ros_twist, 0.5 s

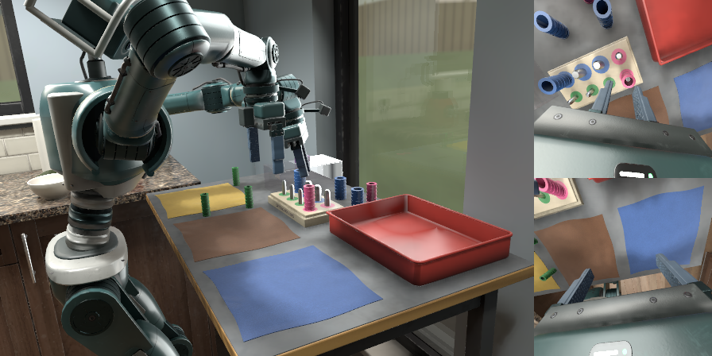R 308 -281 208, 0 0 -100, 0 -100 0, 110. L 472 -137 133, 17 -12 -98, -57 -82 0, 36. Base. Camera -12 -1052 406, 37 89 -27, 91 -40 -6

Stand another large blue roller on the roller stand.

right_twist: {linear: {x: 0.000, y: 0.000, z: 0.000}, angular: {x: 0.00, y: 0.00, z: 0.00}}
right_gripper: {position: 0.110}
left_twist: {linear: {x: -0.021, y: 0.185, z: 0.012}, angular: {x: 0.04, y: 0.08, z: 0.07}}
left_gripper: {position: 0.042}
cmd_vel: {linear: {x: 0.000, y: 0.000}, angular: {z: 0.000}}
